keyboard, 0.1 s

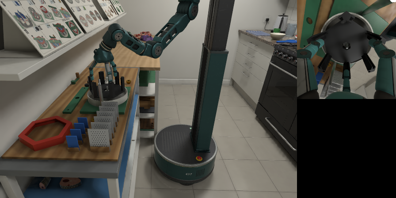R -222 382 952, -1 100 1, 100 1 -4, 129, tips 0 -73 153, 63 36 155, -63 36 155. Base. Camera 527, 0 47 88, 100 0 0

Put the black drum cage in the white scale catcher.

> f1 z19
